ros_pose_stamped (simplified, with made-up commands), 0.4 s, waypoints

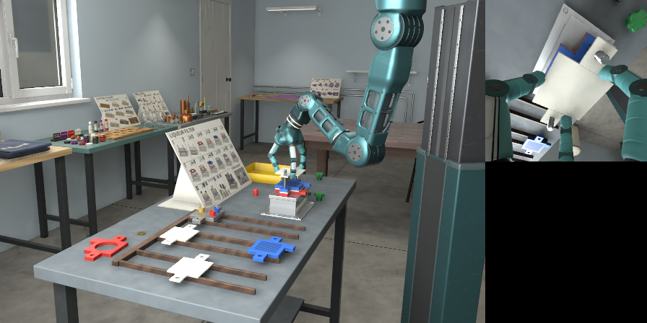R 289 -305 941, -1 1 -100, -88 48 2, 83, tips 0 -40 152, 48 28 152, -46 27 152. Base. Camera 615 1201 1316, -11 -97 -22, -99 11 1
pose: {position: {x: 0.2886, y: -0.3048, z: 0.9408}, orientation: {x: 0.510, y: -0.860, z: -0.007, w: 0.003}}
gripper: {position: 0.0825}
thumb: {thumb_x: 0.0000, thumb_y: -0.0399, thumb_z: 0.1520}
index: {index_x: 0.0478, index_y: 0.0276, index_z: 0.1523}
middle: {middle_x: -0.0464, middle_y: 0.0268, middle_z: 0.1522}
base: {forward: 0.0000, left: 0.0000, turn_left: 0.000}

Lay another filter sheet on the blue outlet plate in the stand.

pose: {position: {x: 0.2885, y: -0.3045, z: 0.9343}, orientation: {x: 0.515, y: -0.857, z: -0.008, w: 0.003}}
gripper: {position: 0.0680}
thumb: {thumb_x: 0.0000, thumb_y: -0.0177, thumb_z: 0.1456}
index: {index_x: 0.0119, index_y: 0.0096, index_z: 0.1433}
middle: {middle_x: -0.0106, middle_y: 0.0079, middle_z: 0.1413}
base: {forward: 0.0001, left: 0.0000, turn_left: -0.001}
